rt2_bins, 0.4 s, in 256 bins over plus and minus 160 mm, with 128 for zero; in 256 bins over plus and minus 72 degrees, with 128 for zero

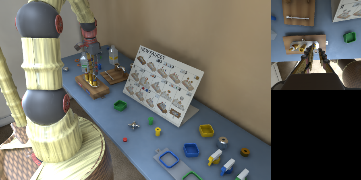R 435 437 152, 0 -1 -100, -4 -100 1, 19. Base. Camera -94 -550 809, 52 62 -59, 76 -65 0

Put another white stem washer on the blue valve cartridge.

0 128 134 120 128 128 128 236 128 128 128
